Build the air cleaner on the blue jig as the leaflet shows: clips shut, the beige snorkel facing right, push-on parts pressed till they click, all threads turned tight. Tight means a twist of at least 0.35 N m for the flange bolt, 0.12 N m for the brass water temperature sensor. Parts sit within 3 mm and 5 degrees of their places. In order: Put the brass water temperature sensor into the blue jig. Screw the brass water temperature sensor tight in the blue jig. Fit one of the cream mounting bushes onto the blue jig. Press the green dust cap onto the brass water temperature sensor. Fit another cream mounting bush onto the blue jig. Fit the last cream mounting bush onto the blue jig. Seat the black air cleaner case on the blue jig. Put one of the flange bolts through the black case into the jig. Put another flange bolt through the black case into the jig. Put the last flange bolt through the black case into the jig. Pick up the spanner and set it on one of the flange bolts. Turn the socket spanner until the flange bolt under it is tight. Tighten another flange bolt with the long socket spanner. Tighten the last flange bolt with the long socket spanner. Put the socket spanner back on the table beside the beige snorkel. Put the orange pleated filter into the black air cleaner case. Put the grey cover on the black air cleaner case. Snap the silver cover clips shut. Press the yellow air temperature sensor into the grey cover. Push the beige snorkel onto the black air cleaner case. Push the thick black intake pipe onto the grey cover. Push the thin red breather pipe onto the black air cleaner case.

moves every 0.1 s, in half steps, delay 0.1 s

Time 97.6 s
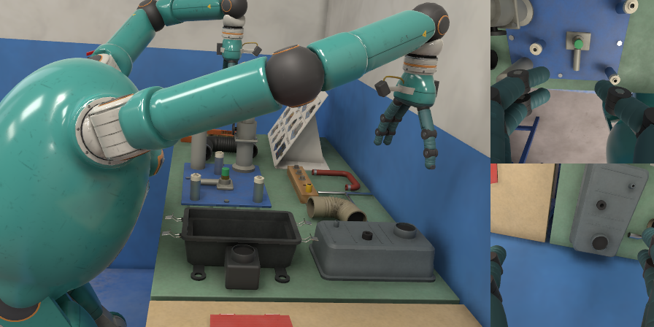C518 R582565489499600499466500594126t500425646i512574647m488574647e521528453 L493569614500600501508501400049t500534646i512467647m488467646e431521655

L513532378t500522500i500478500m500478500e571476454
L513532381e573480448
L513532381i500494499e576482440
L513532378497502500500e577484430
L513532381
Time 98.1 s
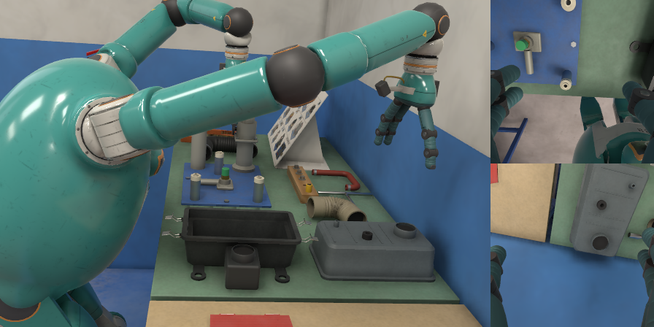C518 R582565489499600499466500594126t500425646i512574647m488574647e521528453 L497578581500600501508501400099t500559646i512443647m488442647e450515642

L513532381
L513532381
L512534379e564500400
L512534379e555502395
L513532381500502500500e548508391
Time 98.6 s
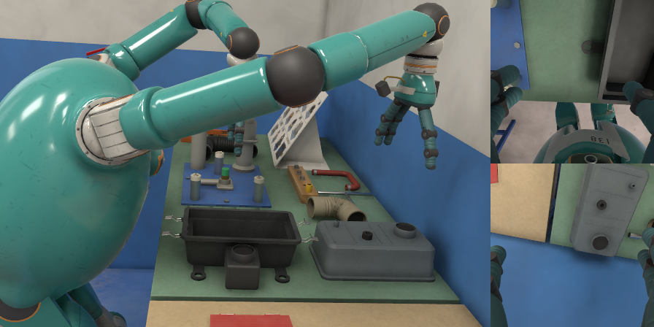C518 R582565489499600499466500594126t500425646i512574647m488574647e521528453 L501587548499600501507501400100t500559646i512442647m488442647e470514617

L513532381e541516390
L513530381e533522389
L515532379e526528387
L513532381e516532386
L513534381e509542385
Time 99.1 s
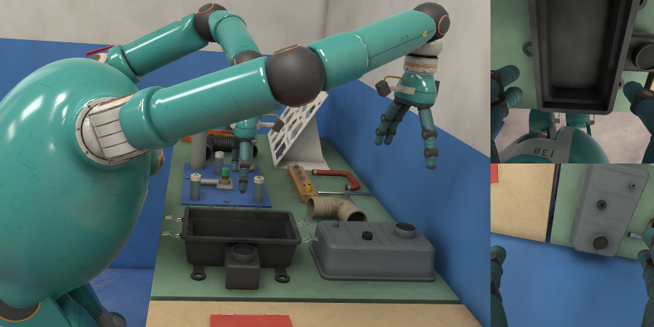C518 R582565489499600499466500594126t500425646i512574647m488574647e521528453 L505595515499600501507502400100t500559646i512442646m488442647e481519586

L512534385e501548388
L511544403e496550405
L508552430e495546427
L506536464
hold
